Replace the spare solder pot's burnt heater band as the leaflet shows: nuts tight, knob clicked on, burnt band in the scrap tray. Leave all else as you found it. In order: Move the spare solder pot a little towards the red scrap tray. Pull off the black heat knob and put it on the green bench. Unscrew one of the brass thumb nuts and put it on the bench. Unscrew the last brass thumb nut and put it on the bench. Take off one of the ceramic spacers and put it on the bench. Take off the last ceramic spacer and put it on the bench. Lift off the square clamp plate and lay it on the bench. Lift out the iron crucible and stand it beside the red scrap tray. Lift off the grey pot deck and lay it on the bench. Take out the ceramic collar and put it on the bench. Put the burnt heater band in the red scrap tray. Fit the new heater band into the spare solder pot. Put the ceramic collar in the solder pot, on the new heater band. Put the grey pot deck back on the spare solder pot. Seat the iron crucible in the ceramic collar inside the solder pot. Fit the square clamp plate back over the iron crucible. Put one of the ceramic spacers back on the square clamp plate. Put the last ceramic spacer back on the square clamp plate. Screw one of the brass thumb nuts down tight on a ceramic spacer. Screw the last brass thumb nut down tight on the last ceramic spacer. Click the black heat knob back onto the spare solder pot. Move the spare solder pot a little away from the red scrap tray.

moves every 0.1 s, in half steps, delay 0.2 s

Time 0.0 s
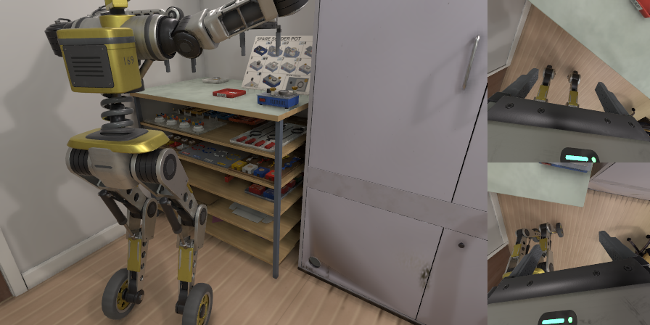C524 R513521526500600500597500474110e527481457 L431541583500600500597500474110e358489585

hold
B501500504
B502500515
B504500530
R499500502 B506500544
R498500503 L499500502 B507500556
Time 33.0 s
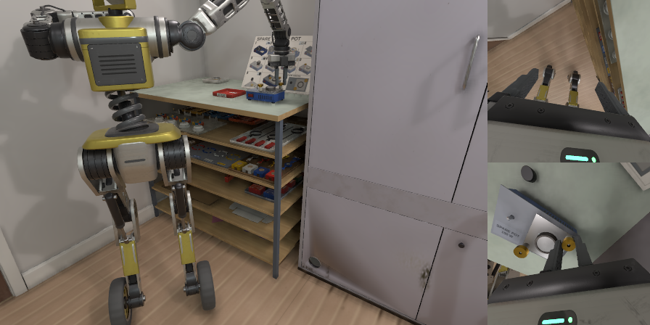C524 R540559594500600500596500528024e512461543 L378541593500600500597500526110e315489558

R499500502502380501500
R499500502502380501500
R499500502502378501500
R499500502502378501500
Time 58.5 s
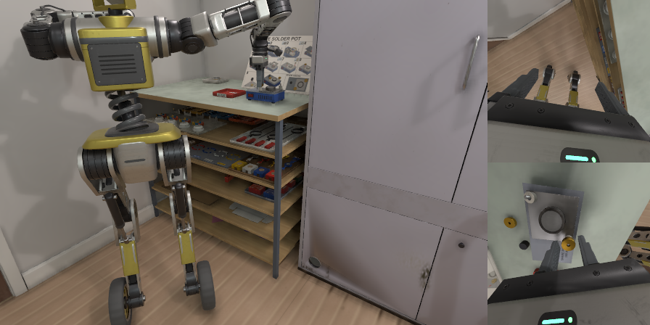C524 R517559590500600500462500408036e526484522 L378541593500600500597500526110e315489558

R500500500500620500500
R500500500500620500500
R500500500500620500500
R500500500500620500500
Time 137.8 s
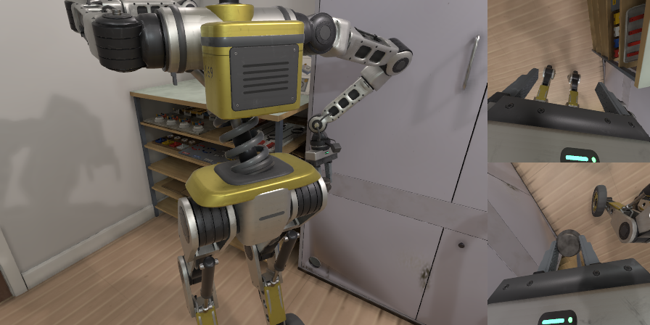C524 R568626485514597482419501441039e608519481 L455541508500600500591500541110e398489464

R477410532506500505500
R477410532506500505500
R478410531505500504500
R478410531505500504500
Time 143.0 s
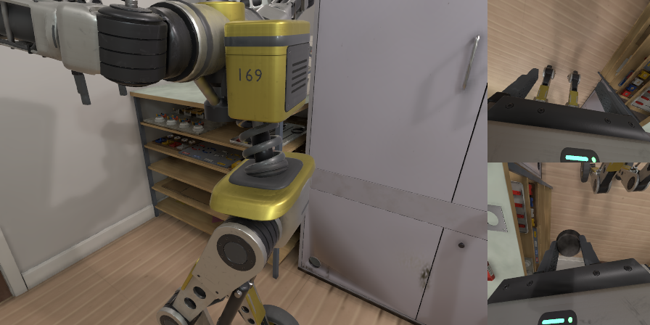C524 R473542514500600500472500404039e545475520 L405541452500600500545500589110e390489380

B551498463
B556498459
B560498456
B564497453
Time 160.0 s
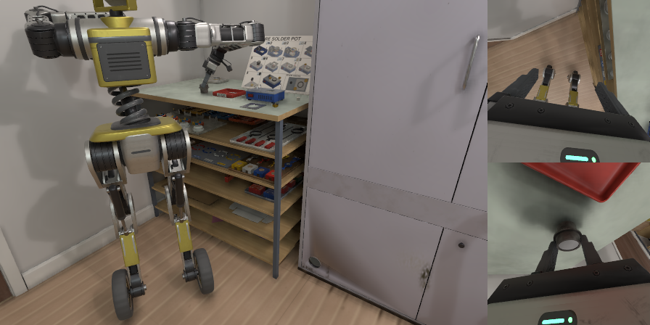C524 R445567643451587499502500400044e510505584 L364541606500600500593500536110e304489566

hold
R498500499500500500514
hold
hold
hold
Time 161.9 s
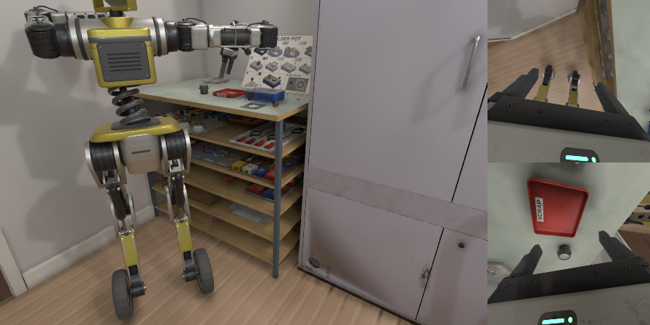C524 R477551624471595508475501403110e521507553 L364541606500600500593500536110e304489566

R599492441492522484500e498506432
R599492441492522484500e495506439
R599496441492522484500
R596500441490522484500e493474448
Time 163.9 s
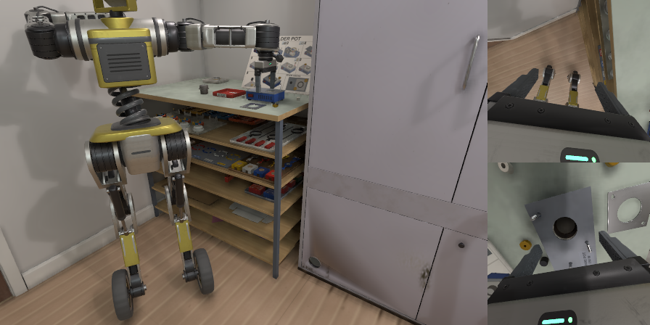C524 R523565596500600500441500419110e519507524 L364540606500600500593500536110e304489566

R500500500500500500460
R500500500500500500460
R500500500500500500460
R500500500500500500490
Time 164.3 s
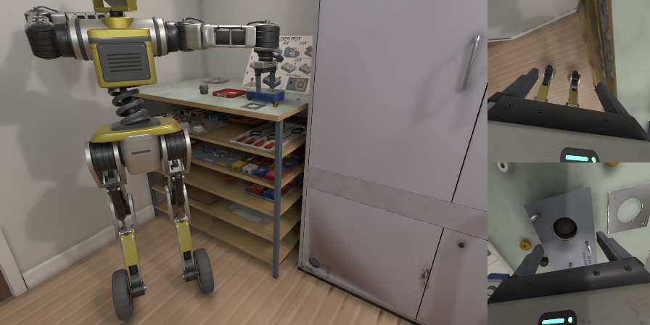C524 R523565596500600500441500419097e519507524 L364541606500600500593500536110e304489566

R500496500500500500490
R500480500500500500490
R500460500
R498448499
R500448500
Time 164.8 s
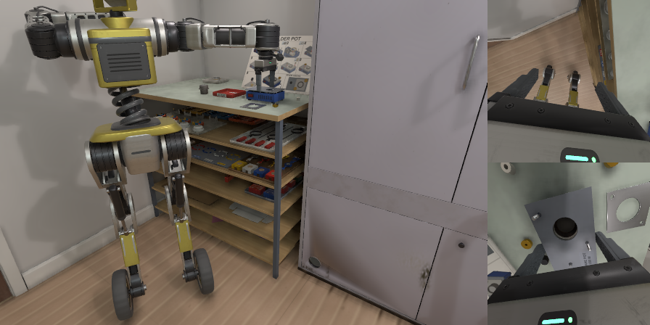C524 R523563596500600500441500419098e519506524 L364541606500600500593500536110e304489566

R500466500
hold
hold
hold
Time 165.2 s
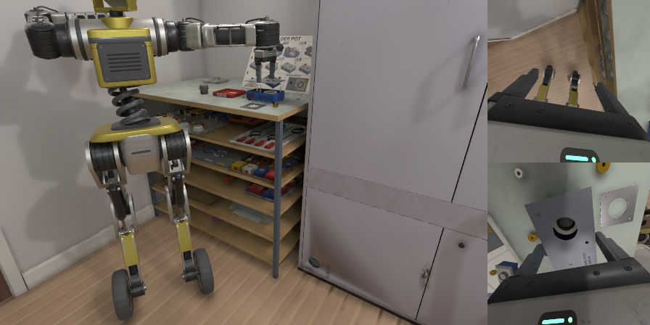C524 R523554596500600500441500419098e519504524 L364541606500600500593500536110e304489566

R473488496e498506499
R442476492e499504494
R416476487e498502493
R401488483e499502494
R397496482500502500500e500502503
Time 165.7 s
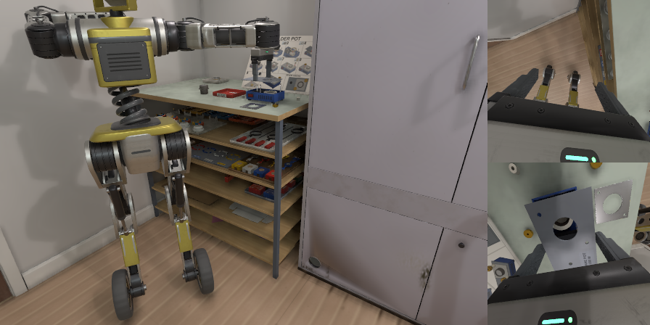C524 R517552595500600500441500419098e519505523 L364541606500600500593500536110e304489566

R394504482e504498511
R396514483e504500521
R406526483e506498528
R439540490e507498521
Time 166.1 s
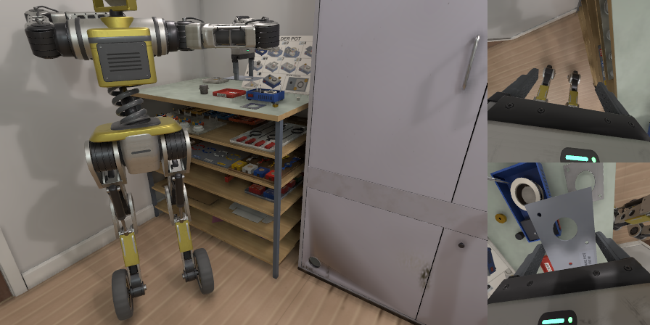C524 R496550591500600500440501420098e519505524 L364541606500600500593500536110e304489566

R475554496e504498508
R496556499e500498503
R502554501e502496501
R502552501e502500507
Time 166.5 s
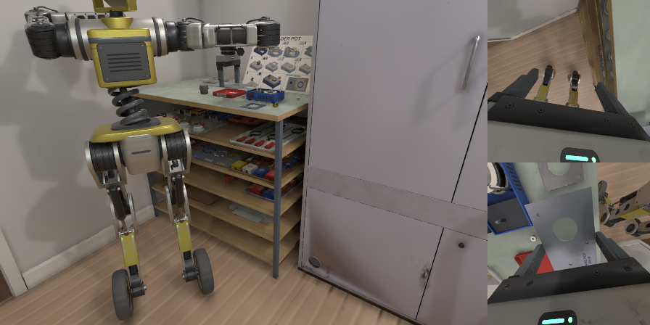C524 R482557589500600500440500420098e520504528 L364541606500600500593500536110e304489566

R500552500
R500548500
R500540500
R500522500
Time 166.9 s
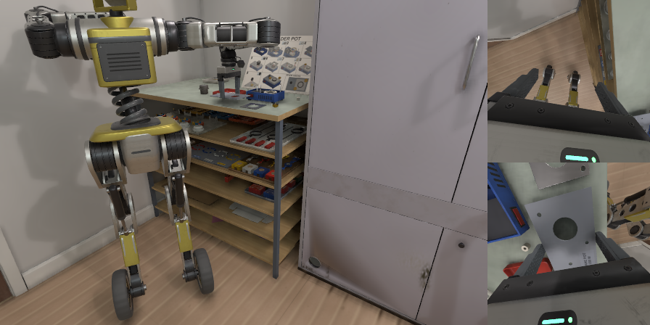C524 R482570589500600500440500420098e520504529 L364541606500600500593500536110e304489566

hold
hold
hold
R500500500500500500512
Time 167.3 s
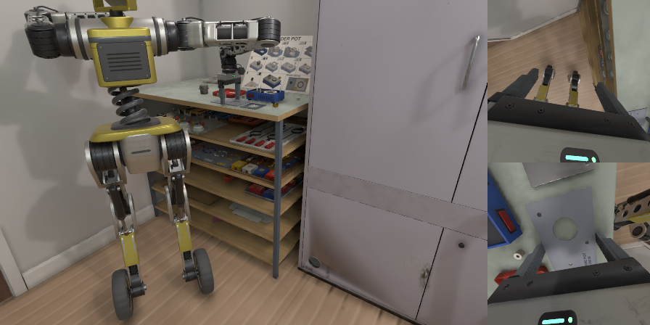C524 R482576589500600500440500420098e520503530 L364541606500600500593500536110e304489566

hold
hold
hold
hold
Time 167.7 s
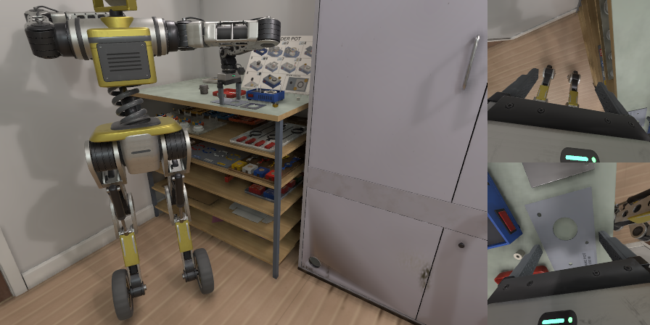C524 R482576589500600500440500420110e520503530 L364541606500600500593500536110e304489566

hold
R500476500
R500452500e499506489
R500438500e498508486
R500436500e499506492
R500434500e500502497
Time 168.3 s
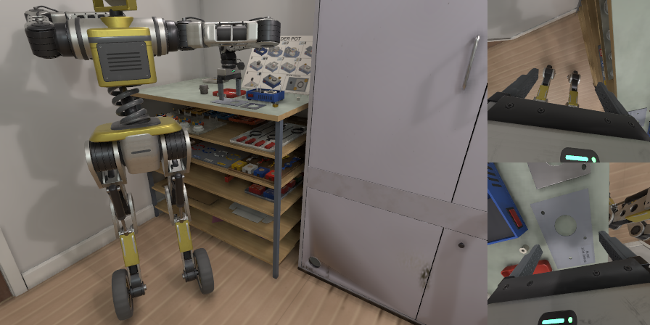C524 R482569589500600500440500420110e520504529 L364541606500600500593500536110e304489566

R506434499498498499460e501504498
R530442501498484499500
R562454503500470500500
R585472506499460502500
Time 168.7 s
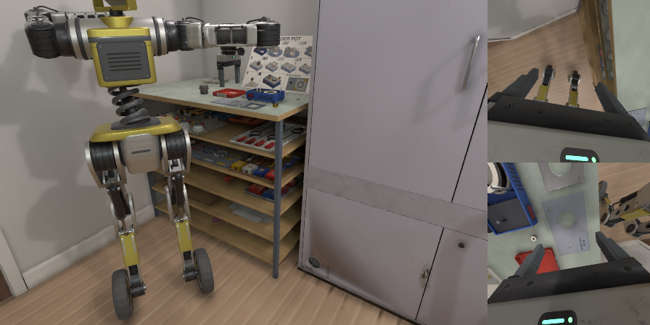C524 R483555589500600500442500419083e520505527 L364541606500600500593500536110e304489566

R596486508500458500500e492506471
R600496506500456500500e493508479
R600500506500456500500e496506486
R600504506500454497500e498500499
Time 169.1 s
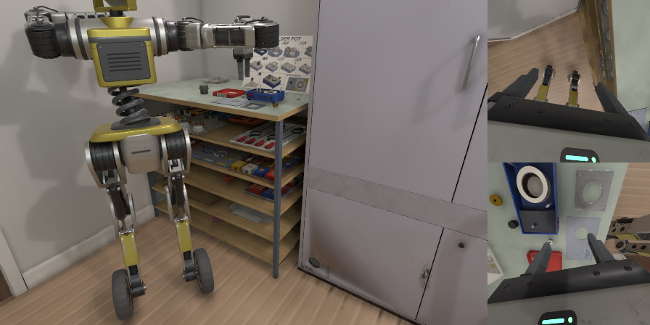C524 R501550590500600500467500406070e518505522 L364541606500600500593500536110e304489566

R597510506500454497500e500500503
R582520507501456498500e502500504
R562526506500458500500e502500507
R534518502500472497500e500506503
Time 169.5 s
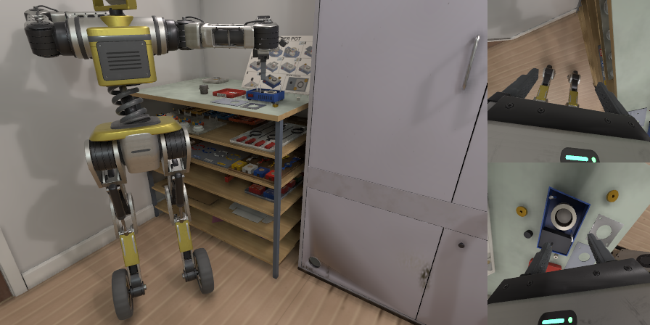C524 R522551591499600500499500400070e517506520 L364541606500600500593500536110e304488566

hold
hold
hold
R499516502
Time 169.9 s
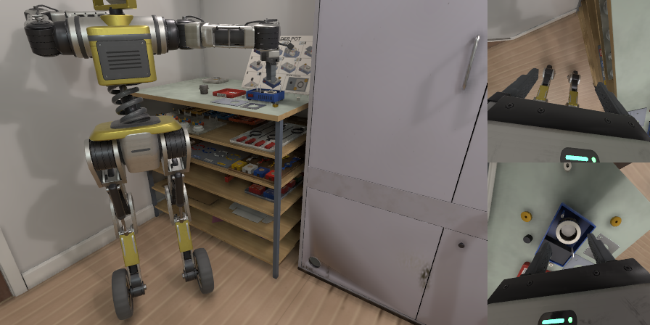C524 R528554591500600500516500401070e518506521 L364541606500600500593500536110e304488566

R499534502
R500548500499500502500
R500552500
R500546500e498516499
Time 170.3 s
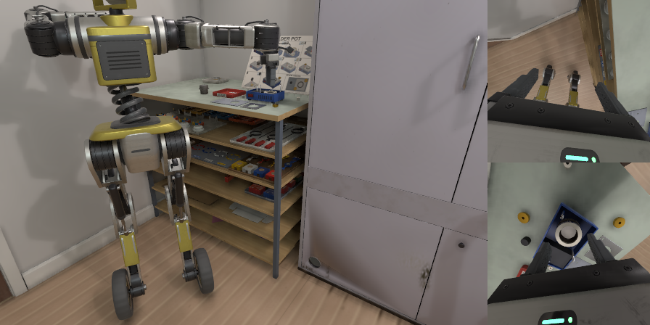C524 R528559592500600500515500401070e518507521 L364541606500600500593500536110e304488566

R500534500e498516499
R500518500e500504500
R500506500
hold
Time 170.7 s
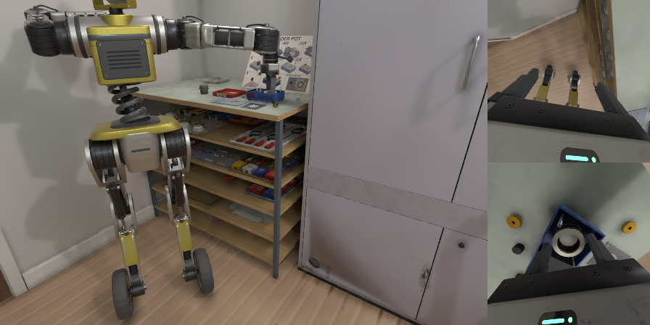C524 R528568592500600499515500401070e517509521 L364541606500600500593500536110e304488566

hold
R500500500500500500460
R500500500500500500460
R500500500500500500490
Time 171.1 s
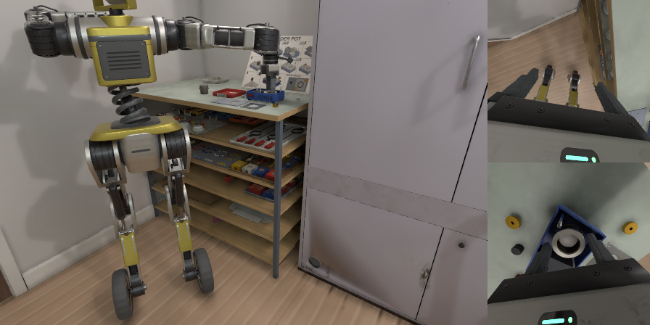C524 R528568592500600499515500401065e518509521 L364541606500600500593500536110e304488566

R500500500500500500490
R500498500500500500490
R500484500
R500470500
R500458500
R500452500
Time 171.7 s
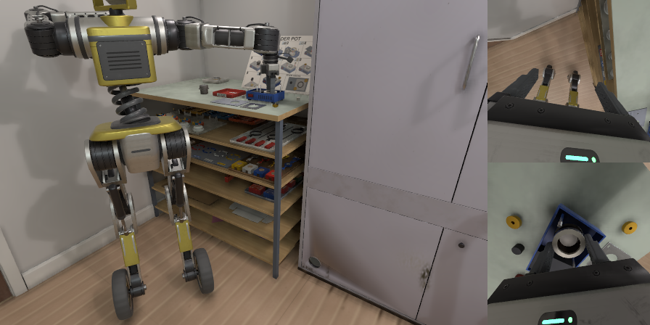C524 R528567592500600500516500401058e518508521 L364541606500600500593500536110e304488566

R500454500e500498497
R500460500
R500476500
R500492500500500500500
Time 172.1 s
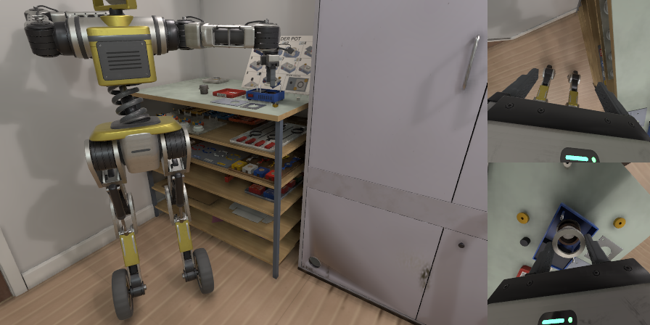C524 R528557592500600500516500401058e518507521 L364541606500600500593500536110e304488566

hold
hold
R520482511
R544466522500502500500
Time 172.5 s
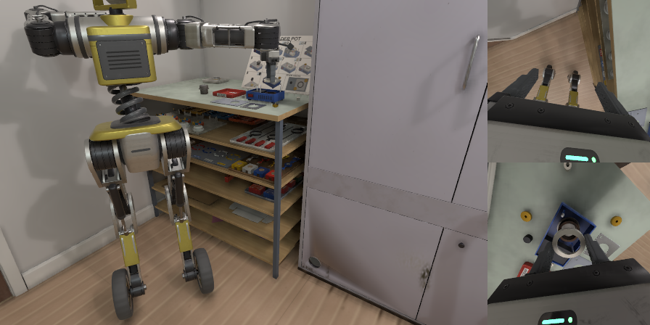C524 R528554592500600500516500401058e518506521 L364541606500600500593500536110e304488566

R568472537
R582490545e513496561
R583516546501502498500e512500566
R576538540e507506559
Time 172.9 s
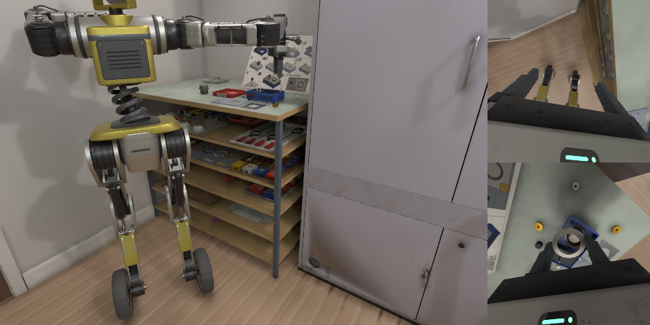C524 R539549597499600500515500401058e519504527 L364541606500600500593500536110e304488566

R545552523
R517556508
R502556501
R500554500
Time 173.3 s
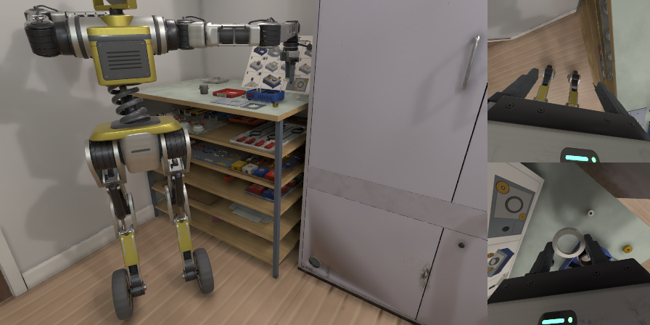C524 R551556604499600500514500401058e521505539 L364541606500600500593500536110e304488566

R500554500
R500552500
R500548500e499514502
R500540500
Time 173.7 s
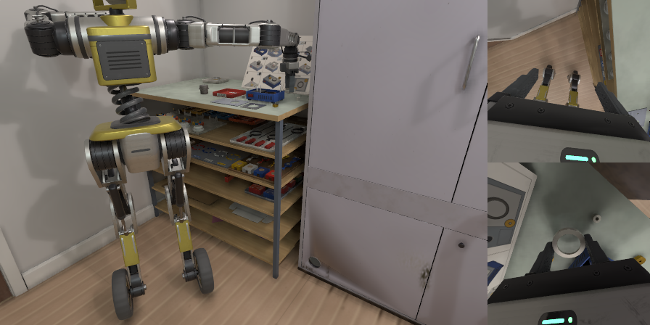C524 R551569604500600500514500401058e521506539 L364541606500600500593500536110e304488566

R500524500
hold
hold
hold
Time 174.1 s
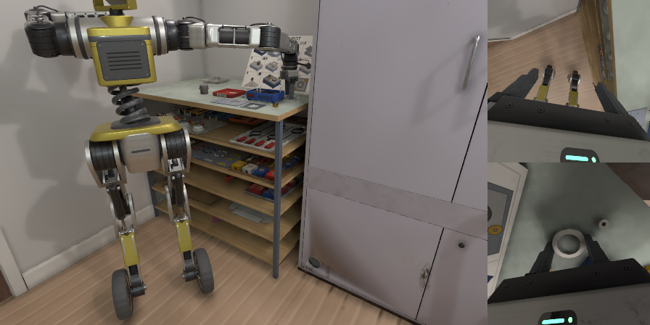C524 R551576604500600500514500401058e521508540 L364541606500600500593500536110e304488566

R500500500500500500512
hold
hold
hold
hold
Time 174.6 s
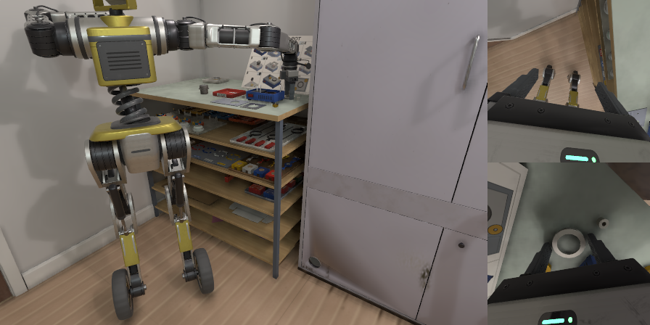C524 R551576604500600500514500401070e521508540 L364541606500600500593500536110e304488566

hold
R500474500
R500448500
R500432500
R500430500500500500492
R500428500e500492497
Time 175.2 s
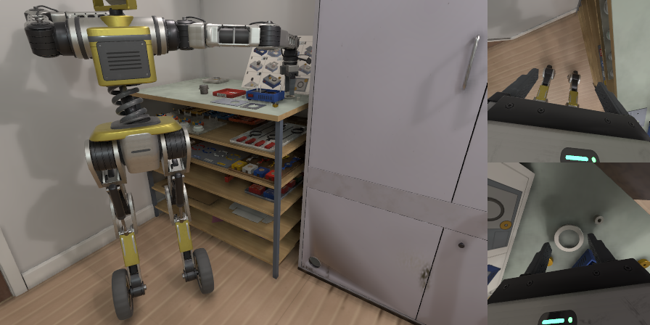C524 R551569604500600500514500401070e521507539 L364541606500600500593500536110e304488566

R495428496e499496494
R468436482499500494500e496494466
R438452466500498487500e493492441
R418476455502498484500e487500426
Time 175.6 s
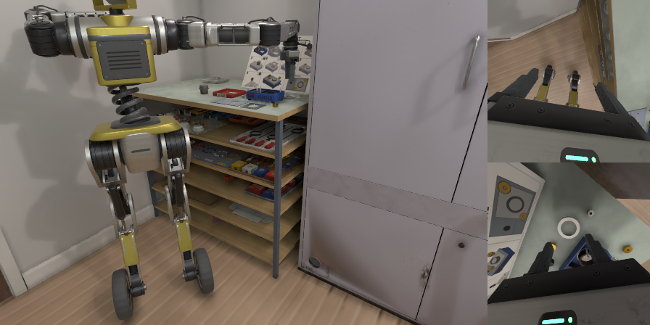C524 R550553603501600501514501401062e521505538 L364541606500600500593500536110e304488566

R414498454501498486500e485502429
R428522463501500486500e484508443
R446536472502500488500
R470528486502500494500
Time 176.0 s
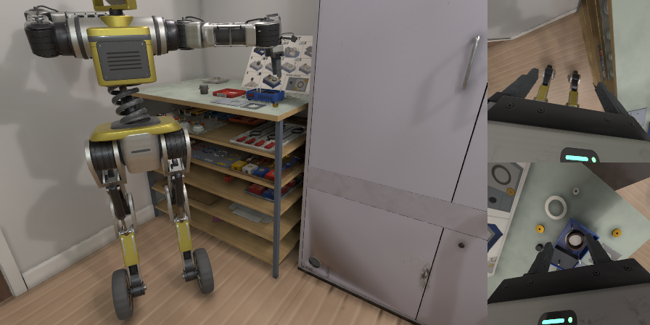C524 R534549594513599502515500401062e519504524 L364541606500600500593500536110e304489566

hold
R498502499
hold
R500504500
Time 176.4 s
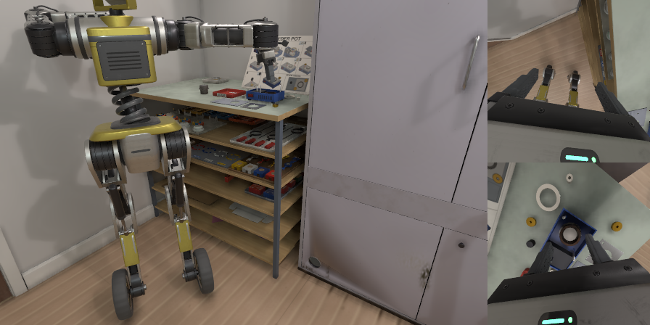C524 R529554592517598503515500401062e517505518 L364541606500600500593500536110e304488566

R500520500498498499500
R500540500
R500554500
R500560500e499516502
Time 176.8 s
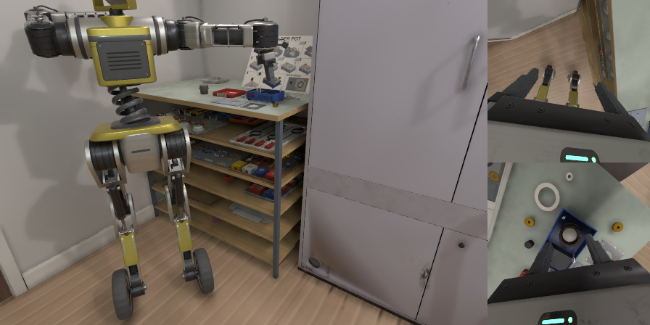C524 R529557592517598502516500401062e517505518 L364541606500600500593500536110e304488566

R500554500
R499544502
R498526499
hold
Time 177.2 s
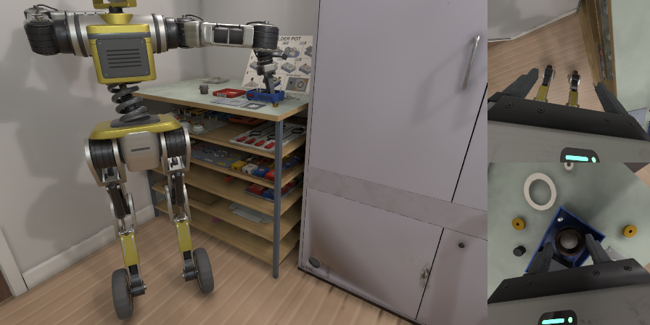C524 R529568592517598502516500401062e517507519 L364541606500600500593500536110e304487566

hold
hold
R500500500500500500460
R500500500500500500460
R500500500500500500460
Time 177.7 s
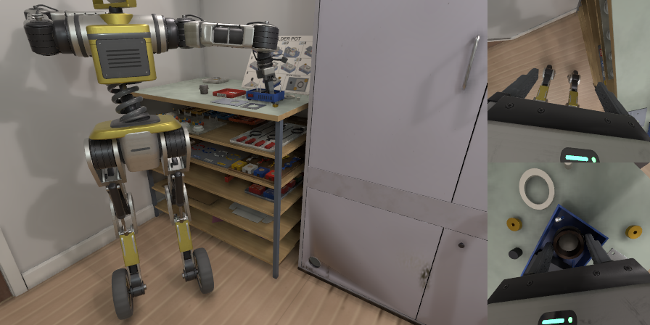C524 R528571592517598502516500401062e517507519 L364541606500600500593500536110e304488566

R500500500500500500490
R500496500500500500490
R500478500500500500490
R500458500
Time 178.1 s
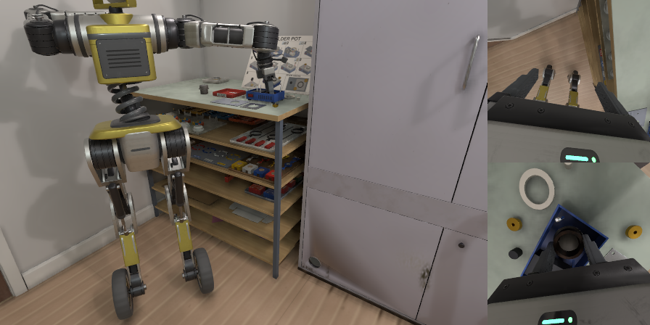C524 R528570592517598502516500401052e517507519 L364541606500600500593500536110e304488566

R500444500
R500438500e500496497
R500440500
R500448500
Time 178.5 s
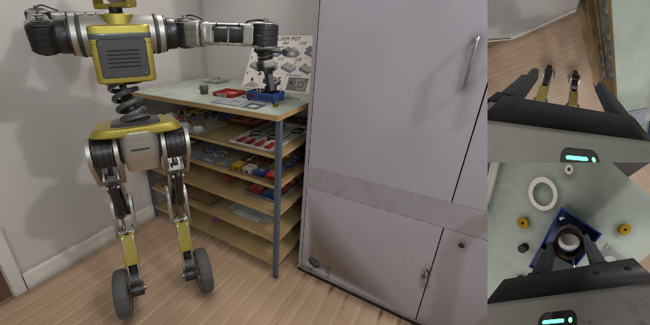C524 R528561592517598503516500401052e517505518 L364541606500600500593500536110e304488566

R500468500
hold
hold
hold
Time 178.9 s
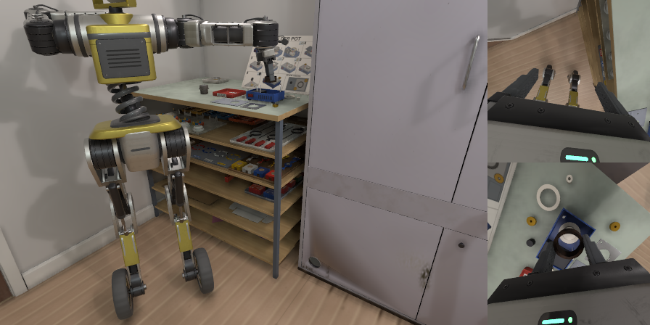C524 R528552592517598502516500401052e517504518 L364541606500600500593500536110e304488566

R482480519500524500500 L517478514500494500500
R463462537500550500500 L536458529500488500500
R445456556500560500500 L555448544500488500500
R433460564500560500500e513440592 L564448551500488500500
R425466571500558500500e508440599 L572452557500486500500
